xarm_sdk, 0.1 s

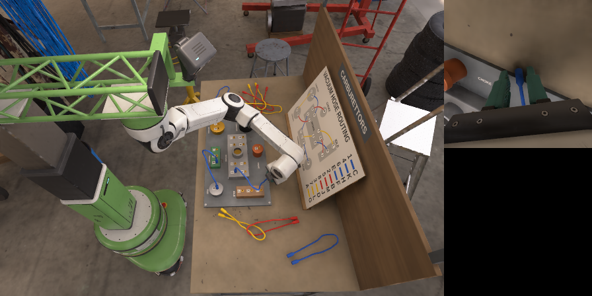R 757 53 31, -9 31 -95, 45 -83 -32, 30. Base. Camera 592 -495 1125, -5 55 -84, 100 0 -7
arm.set_servo_cartesian([757.3, 52.6, 30.9, -161.3, -3.8, 27.0])
arm.set_gripper_position(272)
base.move(0.0, 0.0, 0.0)

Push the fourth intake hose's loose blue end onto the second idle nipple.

arm.set_servo_cartesian([756.4, 54.3, 23.5, -161.4, -3.9, 27.1])
base.move(0.0, -0.1, 0.0)
